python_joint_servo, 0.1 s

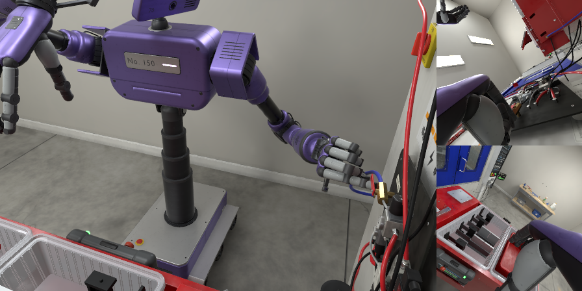R joints 121 10 -79 83 78 -98 71, 764 39 1324, 0 0 -100, 100 0 0, 168, tips 26 -18 216, 37 182 218, 7 183 219, -22 184 213, -49 181 180. L joints -33 18 54 129 -27 8 -2, 467 891 1098, 59 79 17, -68 60 -43, 0, tips 37 -77 141, 31 -81 217, 11 -76 130, -17 -70 116, -39 -68 105. Torso joints 413. Camera 1326 747 1680, -80 -30 -52, -36 93 0
right.servo_j([2.106, 0.182, -1.382, 1.454, 1.364, -1.702, 1.241])
right.gripper.move(0.168)
right.move_thumb(0.026, -0.018, 0.216)
right.move_index(0.037, 0.182, 0.218)
right.move_middle(0.007, 0.183, 0.219)
right.move_ring(-0.022, 0.184, 0.213)
right.move_little(-0.049, 0.181, 0.180)
left.servo_j([-0.571, 0.319, 0.941, 2.257, -0.473, 0.131, -0.036])
left.gripper.move(0.000)
left.move_thumb(0.037, -0.077, 0.141)
left.move_index(0.031, -0.081, 0.217)
left.move_middle(0.011, -0.076, 0.130)
left.move_ring(-0.017, -0.070, 0.116)
left.move_little(-0.039, -0.068, 0.105)
torso.move(0.413)

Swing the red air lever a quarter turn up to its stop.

right.servo_j([2.105, 0.183, -1.382, 1.455, 1.364, -1.701, 1.241])
left.servo_j([-0.578, 0.323, 0.952, 2.271, -0.469, 0.119, -0.031])
left.move_index(0.031, -0.078, 0.216)
